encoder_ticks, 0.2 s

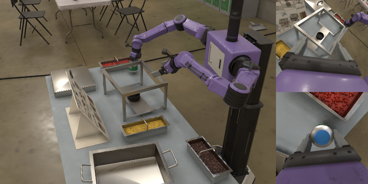R joints 111 72 42 73 79 64 19, 520 -600 73, 18 -14 -97, -60 -80 0, 70. L joints 99 58 93 130 66 49 28, 470 21 342, 47 -69 -55, -72 -66 21, 94. Torso joints 735. Base. Camera 833 1437 1092, -14 -84 -52, -98 18 -2
3309,2869,2528,2881,2948,2780,2262,70,3179,2705,3107,3530,2802,2604,2371,94,735,0,0,2048

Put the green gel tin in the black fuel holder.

3453,2903,2519,2952,2854,2933,2237,57,3179,2706,3107,3531,2802,2604,2370,94,735,0,0,2048
